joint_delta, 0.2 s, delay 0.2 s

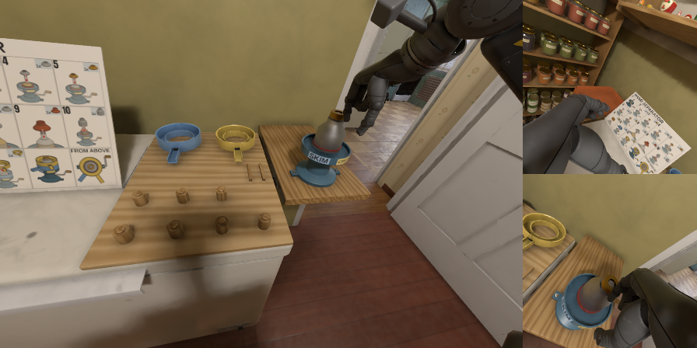R joints 152 65 -94 103 -92 97 -133, 503 -355 193, 2 0 -100, 97 -22 2, 30, tips 14 13 124, 14 72 125, 7 44 74, -10 40 66, -21 39 59. L joints 68 129 30 109 114 -94 112, 256 343 424, 82 -35 -46, -40 -92 -1, 96, tips 15 12 123, 21 -106 124, 4 -106 125, -13 -107 122, -28 -104 102. Torso joints 106. Base. Head -20 24. Camera 228 -32 329, 70 -31 -64, -33 -94 10

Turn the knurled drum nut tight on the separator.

R484445483469496472524506t500500500i501513501m500500500r500500500l500500500 L500499499504499501502500 T501 B500500501
